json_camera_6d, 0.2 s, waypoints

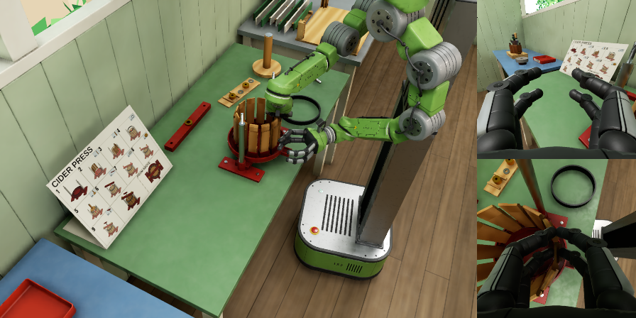R 157 -183 1557, 12 13 99, 98 13 -13, 0, tips 18 -6 146, 18 7 146, -18 10 147, -18 -10 146. L 159 -32 1384, -91 30 -29, -42 -67 62, 42, tips 18 29 146, 18 -29 146, -18 -29 146, -18 29 146. Base. Camera 1228, 0 -68 -73
{"right": {"position": [0.157, -0.183, 1.557], "rotation": [0.140, -0.984, 0.109, 0.983, 0.125, -0.133], "gripper": 0.000, "thumb": [0.018, -0.006, 0.146], "index": [0.018, 0.007, 0.146], "middle": [-0.018, 0.010, 0.147], "ring": [-0.018, -0.010, 0.146]}, "left": {"position": [0.159, -0.032, 1.384], "rotation": [0.009, -0.682, -0.731, -0.422, -0.666, 0.616], "gripper": 0.042, "thumb": [0.018, 0.029, 0.146], "index": [0.018, -0.029, 0.146], "middle": [-0.018, -0.029, 0.146], "ring": [-0.018, 0.029, 0.146]}, "base": [0.000, 0.000, 0.000]}

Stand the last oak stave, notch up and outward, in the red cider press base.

{"right": {"position": [0.156, -0.182, 1.558], "rotation": [0.148, -0.983, 0.112, 0.982, 0.132, -0.137], "gripper": 0.011, "thumb": [0.018, -0.016, 0.146], "index": [0.018, 0.016, 0.147], "middle": [-0.018, 0.016, 0.146], "ring": [-0.018, -0.016, 0.146]}, "left": {"position": [0.160, -0.032, 1.384], "rotation": [0.010, -0.682, -0.731, -0.422, -0.666, 0.616], "gripper": 0.042, "thumb": [0.018, 0.029, 0.146], "index": [0.018, -0.029, 0.146], "middle": [-0.018, -0.029, 0.146], "ring": [-0.018, 0.029, 0.146]}, "base": [0.000, 0.000, 0.000]}
